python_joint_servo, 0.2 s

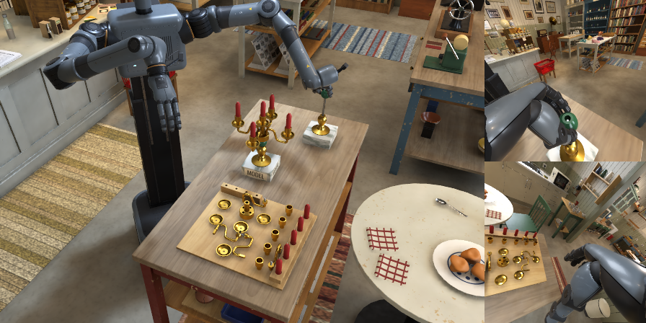R joints 79 45 -46 90 -123 92 -128, 606 -27 426, 0 0 -100, 100 0 0, 96, tips 17 -13 122, 29 106 123, 6 107 125, -18 107 121. L joints 86 88 -121 76 100 -99 -158, 371 681 251, -13 49 -86, 96 26 0, 31, tips 17 -19 124, 25 -67 124, 6 -67 124, -14 -43 57. Torso joints 792. Base. Camera 1801 -207 1205, -73 26 -63, 34 94 0
right.servo_j([1.374, 0.778, -0.802, 1.566, -2.152, 1.611, -2.230])
right.gripper.move(0.096)
right.move_thumb(0.017, -0.013, 0.122)
right.move_index(0.029, 0.106, 0.123)
right.move_middle(0.006, 0.107, 0.125)
right.move_ring(-0.018, 0.107, 0.121)
left.servo_j([1.509, 1.530, -2.115, 1.334, 1.740, -1.733, -2.754])
left.gripper.move(0.031)
left.move_thumb(0.017, -0.019, 0.124)
left.move_index(0.025, -0.067, 0.124)
left.move_middle(0.006, -0.067, 0.124)
left.move_ring(-0.014, -0.043, 0.057)
torso.move(0.792)
base.move(0.000, 0.000, 0.000)

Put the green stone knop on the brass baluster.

left.servo_j([1.489, 1.519, -2.112, 1.328, 1.744, -1.716, -2.750])
left.gripper.move(0.017)
left.move_thumb(0.018, -0.033, 0.121)
left.move_index(0.025, -0.063, 0.123)
left.move_middle(0.006, -0.059, 0.121)
left.move_ring(-0.013, -0.043, 0.057)
